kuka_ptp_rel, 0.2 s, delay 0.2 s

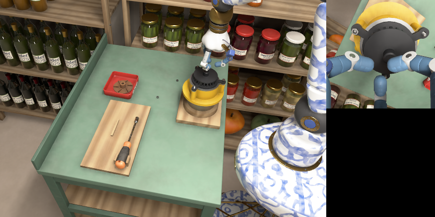R joints 29 10 -12 116 2 54 -45, 349 -245 222, 0 0 -100, 100 5 0, 21, tips 0 -19 133, 16 9 133, -16 9 133. Torso joints 587. Base. Camera 386 595 879, 10 -67 -73, -98 -18 3

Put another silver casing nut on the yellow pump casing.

PTP_REL {A1 -1.43, A2 7.10, A3 1.39, A4 -10.48, A5 0.06, A6 3.83, A7 0.56}
GRIP(20.9)
